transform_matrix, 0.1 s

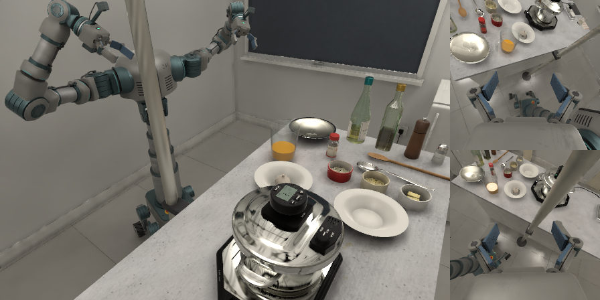R 424 -195 479, 63 52 -58, 71 -69 15, 96. L 290 382 409, 74 -33 -59, -16 -93 32, 96. Base. Camera 1336 -439 687, -71 46 -53, 57 82 -4
right matrix: 0.325 0.709 0.626 0.424 0.509 -0.689 0.515 -0.195 0.797 0.152 -0.585 0.479; gripper: 0.096
left matrix: 0.658 -0.160 0.736 0.290 0.138 -0.935 -0.327 0.382 0.740 0.317 -0.593 0.409; gripper: 0.096
base: 0.000 0.000 0.000

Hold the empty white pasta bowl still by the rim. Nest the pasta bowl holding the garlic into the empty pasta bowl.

right matrix: 0.327 0.709 0.625 0.425 0.507 -0.689 0.518 -0.197 0.798 0.147 -0.585 0.478
left matrix: 0.658 -0.160 0.736 0.291 0.137 -0.935 -0.326 0.381 0.740 0.316 -0.594 0.409
base: -0.013 0.032 -0.039
